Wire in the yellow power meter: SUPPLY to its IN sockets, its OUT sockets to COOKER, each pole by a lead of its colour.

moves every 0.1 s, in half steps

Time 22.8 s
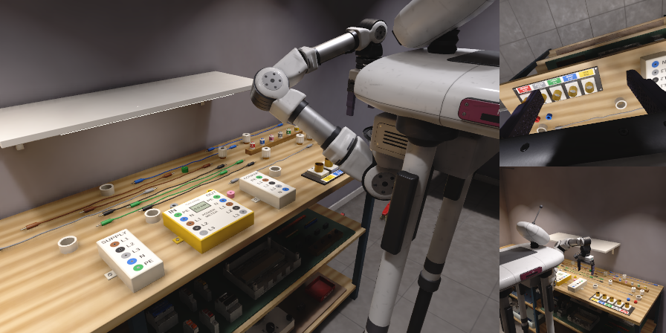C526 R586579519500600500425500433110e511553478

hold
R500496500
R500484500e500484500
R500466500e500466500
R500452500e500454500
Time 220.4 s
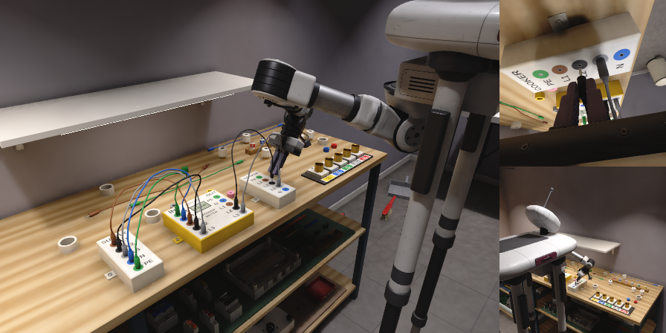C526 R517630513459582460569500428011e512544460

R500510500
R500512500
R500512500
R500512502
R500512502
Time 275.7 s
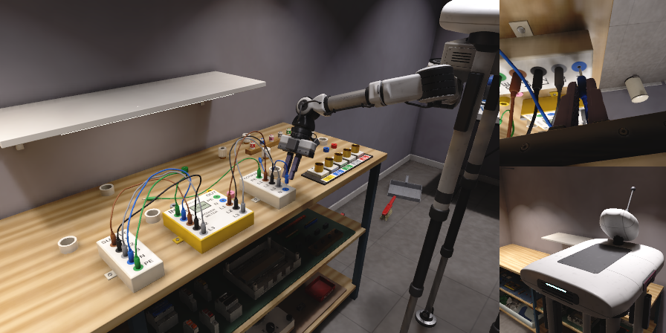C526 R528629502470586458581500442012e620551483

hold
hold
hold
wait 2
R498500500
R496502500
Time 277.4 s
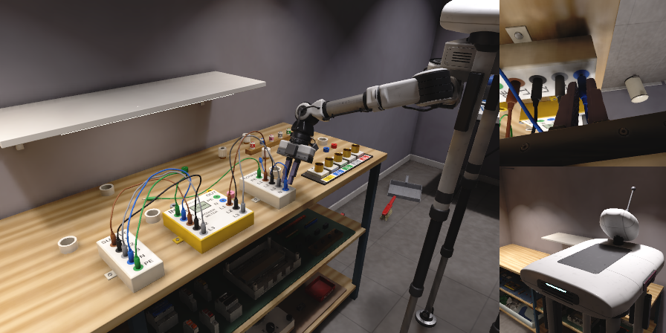C526 R527633502470585458581500442012e618553484

R500520502
R500524502
R500528502
R500526502
R500530502
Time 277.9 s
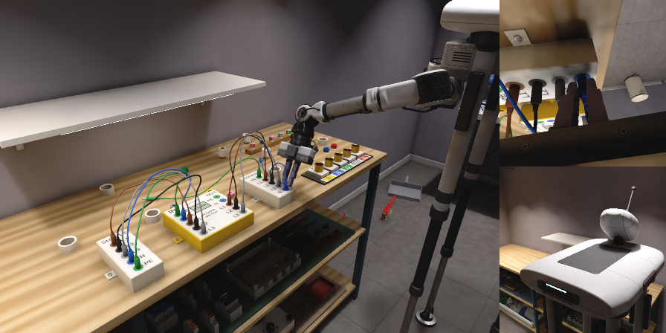C526 R527635502469585457581501442012e618554484

R498504500500500500500
R498504500502500498500
hold
hold
hold
hold
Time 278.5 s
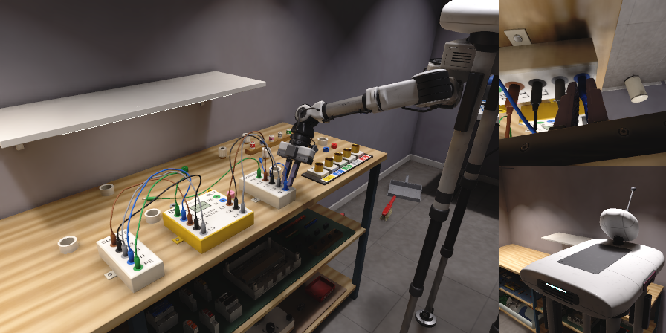C526 R527635502469585457582500442012e618554484

R500504502502502498500
R500502502
R500500502
R500500502502500498500
hold
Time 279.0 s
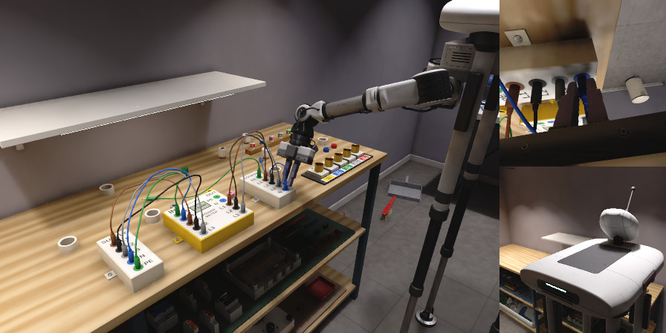C526 R527635502470586458581500442012e618553484

hold
R500500502502500500510
R500500502502500500507
hold
hold
hold
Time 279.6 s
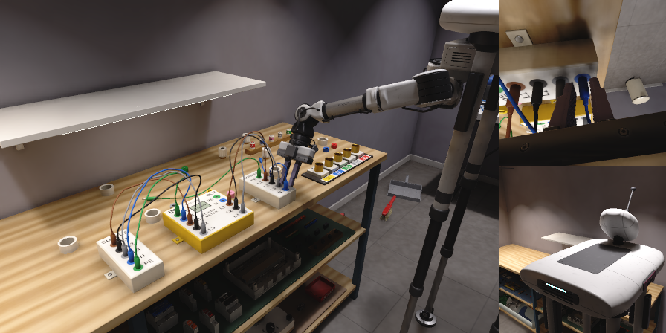C526 R527635502470586459581500442021e618554484

hold
hold
hold
R500498502
R506482508
R513466517
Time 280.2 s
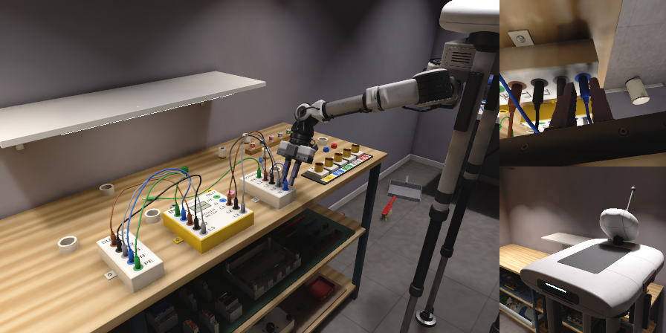C526 R527633503470586459581500442019e618553484

R521464527
R528474535504498500500
R541484554512496501500
R554490576518496503500
R561494597524494503500e517504487
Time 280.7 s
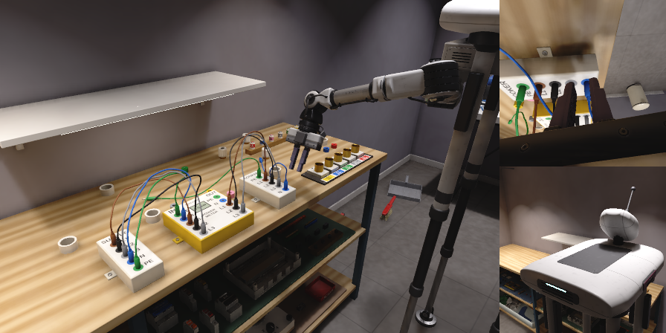C526 R536627516469588465582506443019e622547483

R563496607528492503500
R559496615528492501500
R555494618528492501500
R552492622528492501500
R548492622528492501500
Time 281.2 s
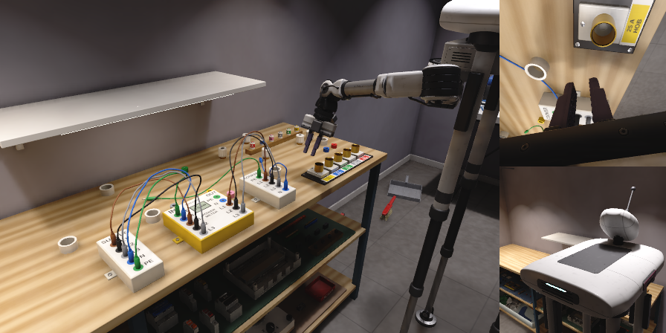C526 R552625546469594485586520453019e621550482

R544490622526492499500
R544490622526492497500
R542490622526492497500
R542490622526492497500
R542490622524494497500
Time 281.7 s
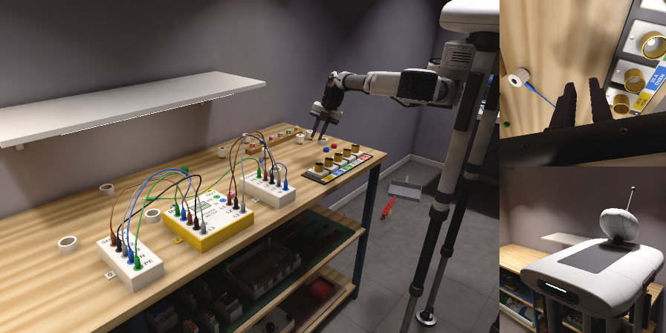C526 R562623575471596503589528464019e609554490

R544490622524494497500
R544490622524492495500
R542488622524492493500
R542488622524492493500
R544490622524492493500
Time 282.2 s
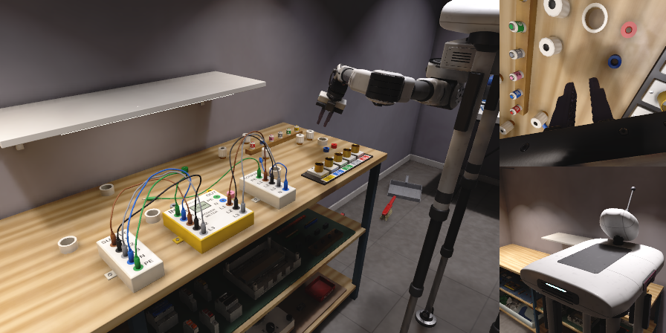C526 R575620611475594523593530478019e594558507

R544490622524494493500
R542488622524494493500
R541488616522494493500
R541490608520494493500
R534492593518494493500
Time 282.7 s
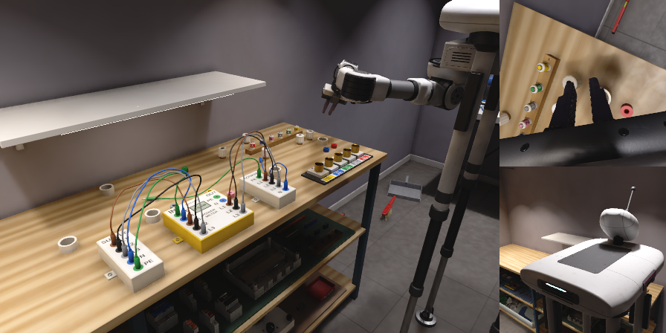C526 R586617642479589540596527490019e582562529

R527494573514496495500
R514496541
R505498514
hold
hold
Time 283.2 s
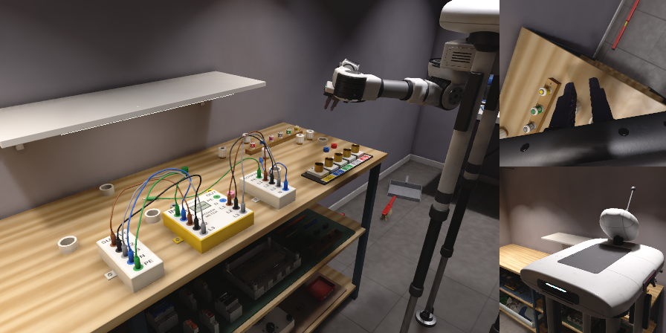C526 R590616652480587545596526493019e579564538

hold
hold
B500502500
R500500500500500498500 B500505500
B499508500
B499512500
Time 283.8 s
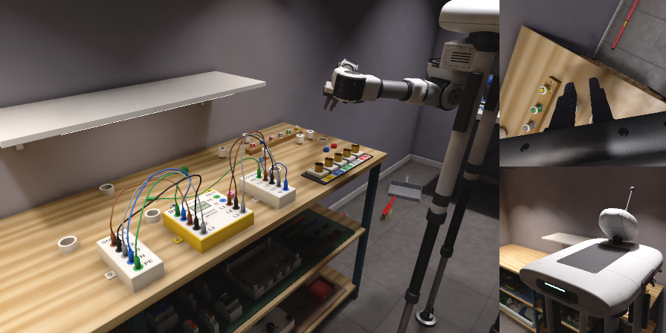C526 R589616651481587545597525493019e578564536

B499515500
B499519500
B498522500
B498525500
B498528500
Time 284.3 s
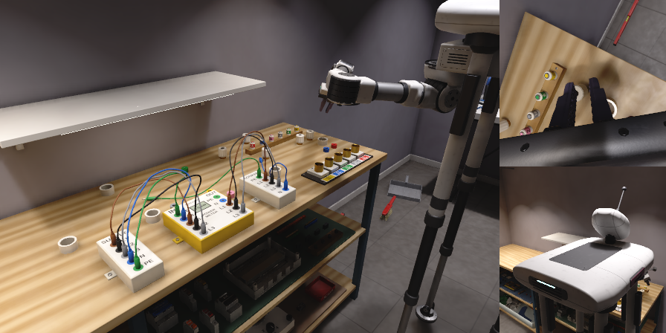C526 R582616643481587545597525493019e571564528

B498530500
B498533500
B498535500
B497538499
B497540499
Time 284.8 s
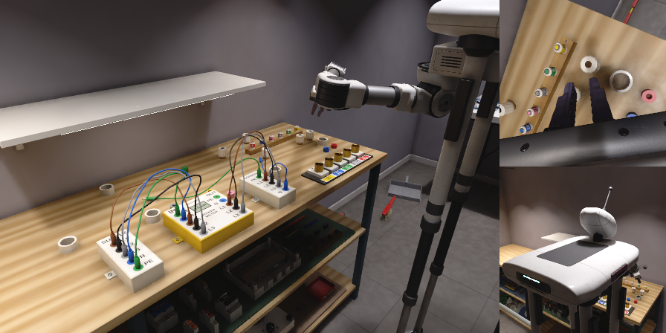C526 R570616630481587545597525493019e559564515

B497541500
B497542500
R500500500 B497544500
B497545500
B497546500
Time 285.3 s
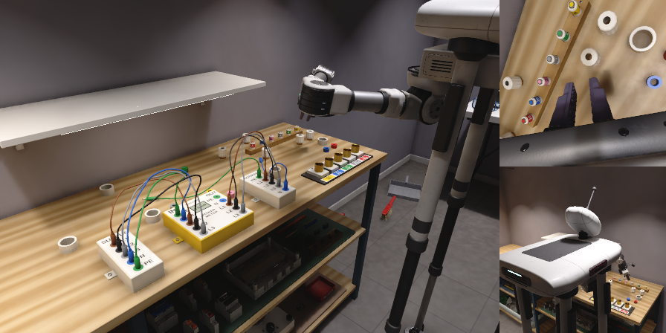C526 R555616612481587545597525493019e544564498

B497546500
B497546499
B497546500
B496546500
B496545500
